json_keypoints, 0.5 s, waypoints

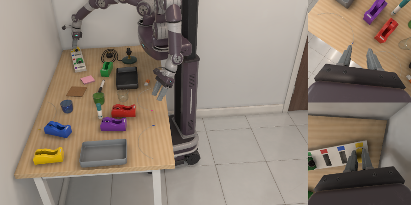R 561 -486 843, 26 1 -96, 3 -100 0, 18. L 189 480 940, 50 12 -86, 22 -97 -1, 46. Base. Camera 542 1805 1895, -20 -78 -59, -96 27 -4
{"right": {"points": [529.1, -486.9, 959.0, 560.4, -467.2, 843.3, 561.3, -504.9, 843.3]}, "left": {"points": [129.0, 464.9, 1042.7, 195.8, 447.7, 939.1, 181.3, 511.7, 939.9]}, "base": [0.0, 0.0, 0.000]}

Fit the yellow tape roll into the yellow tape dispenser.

{"right": {"points": [529.0, -486.1, 991.0, 560.5, -475.5, 875.3, 560.9, -495.5, 875.3]}, "left": {"points": [129.1, 464.8, 1042.7, 196.0, 447.5, 939.2, 181.4, 511.5, 939.9]}, "base": [0.0, -0.1, 0.001]}
